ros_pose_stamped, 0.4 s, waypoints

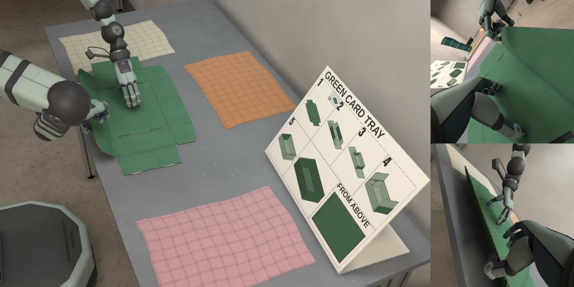R 365 -88 46, 23 17 -96, 76 58 29, 26, tips 17 12 90, 13 65 91, 6 36 62, -9 34 56. L 468 53 13, 2 -3 -100, -12 99 -3, 81, tips 13 9 102, 18 -89 104, 3 -90 105, -11 -90 102. Base. Camera 317 -1219 982, 25 69 -68, 95 -32 2
right_pose: {position: {x: 0.3651, y: -0.0881, z: 0.0460}, orientation: {x: 0.439, y: 0.887, z: 0.128, w: 0.066}}
right_gripper: {position: 0.0259}
right_thumb: {thumb_x: 0.0171, thumb_y: 0.0123, thumb_z: 0.0902}
right_index: {index_x: 0.0133, index_y: 0.0655, index_z: 0.0915}
right_middle: {middle_x: 0.0056, middle_y: 0.0361, middle_z: 0.0620}
right_ring: {ring_x: -0.0086, ring_y: 0.0340, ring_z: 0.0556}
left_pose: {position: {x: 0.4678, y: 0.0528, z: 0.0127}, orientation: {x: -0.062, y: 0.998, z: -0.014, w: 0.010}}
left_gripper: {position: 0.0806}
left_thumb: {thumb_x: 0.0129, thumb_y: 0.0094, thumb_z: 0.1020}
left_index: {index_x: 0.0177, index_y: -0.0890, index_z: 0.1043}
left_middle: {middle_x: 0.0032, middle_y: -0.0899, middle_z: 0.1050}
left_ring: {ring_x: -0.0105, ring_y: -0.0901, ring_z: 0.1021}
base: {forward: 0.0000, left: 0.0000, turn_left: 0.000}

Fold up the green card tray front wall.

right_pose: {position: {x: 0.3658, y: -0.0875, z: 0.0462}, orientation: {x: 0.439, y: 0.886, z: 0.132, w: 0.067}}
right_gripper: {position: 0.0233}
right_thumb: {thumb_x: 0.0167, thumb_y: 0.0137, thumb_z: 0.0890}
right_index: {index_x: 0.0133, index_y: 0.0647, index_z: 0.0914}
right_middle: {middle_x: 0.0057, middle_y: 0.0371, middle_z: 0.0620}
right_ring: {ring_x: -0.0086, ring_y: 0.0342, ring_z: 0.0550}
left_pose: {position: {x: 0.4646, y: 0.0559, z: -0.0013}, orientation: {x: -0.058, y: 0.998, z: -0.020, w: 0.007}}
left_gripper: {position: 0.0717}
left_thumb: {thumb_x: 0.0151, thumb_y: 0.0056, thumb_z: 0.1028}
left_middle: {middle_x: 0.0053, middle_y: -0.0842, middle_z: 0.1064}
